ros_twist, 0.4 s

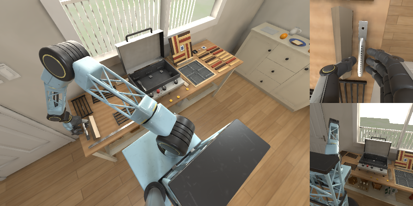R 613 436 46, -1 -4 -100, 5 100 -4, 27, tips 0 -26 176, 30 24 178, 0 24 178, -30 24 178. Base. Camera -4 162 954, 42 -32 -85, -60 -80 0

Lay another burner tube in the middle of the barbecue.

twist: {linear: {x: 0.002, y: 0.015, z: -0.052}, angular: {x: 0.00, y: 0.00, z: 0.00}}
gripper: {position: 0.027}
thumb: {thumb_x: 0.000, thumb_y: 0.000, thumb_z: 0.000}
index: {index_x: 0.000, index_y: 0.000, index_z: 0.000}
middle: {middle_x: 0.000, middle_y: 0.000, middle_z: 0.000}
ring: {ring_x: 0.000, ring_y: 0.000, ring_z: 0.000}
cmd_vel: {linear: {x: 0.000, y: 0.000}, angular: {z: 0.000}}
